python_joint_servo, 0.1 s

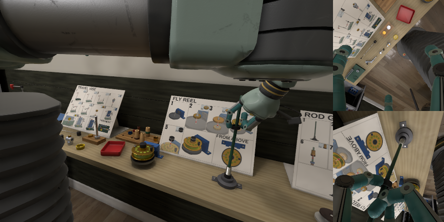R joints 93 58 -94 60 -86 86 -4, 608 -422 218, 27 45 -85, -91 41 -7, 27, tips 0 -19 134, -18 -11 96, -20 15 149. L joints 130 50 -90 108 -110 142 -80, 373 256 457, 0 0 -100, 0 -100 0, 142, tips 0 82 147, 71 -41 147, -71 -41 147. Torso joints 354. Base. Camera 102 -532 378, 75 62 -24, 65 -76 5
right.servo_j([1.615, 1.005, -1.637, 1.051, -1.500, 1.501, -0.062])
right.gripper.move(0.027)
right.move_thumb(0.000, -0.019, 0.134)
right.move_index(-0.018, -0.011, 0.096)
right.move_middle(-0.020, 0.015, 0.149)
left.servo_j([2.274, 0.874, -1.570, 1.890, -1.911, 2.474, -1.404])
left.gripper.move(0.142)
left.move_thumb(0.000, 0.082, 0.147)
left.move_index(0.071, -0.041, 0.147)
left.move_middle(-0.071, -0.041, 0.147)
torso.move(0.354)
base.move(0.000, 0.000, 0.000)

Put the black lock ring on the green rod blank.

right.servo_j([1.497, 0.995, -1.642, 1.035, -1.429, 1.366, -0.078])
right.gripper.move(0.012)
right.move_thumb(0.000, -0.015, 0.132)
right.move_middle(-0.017, 0.010, 0.148)
left.servo_j([2.276, 0.873, -1.571, 1.888, -1.912, 2.476, -1.407])
torso.move(0.353)
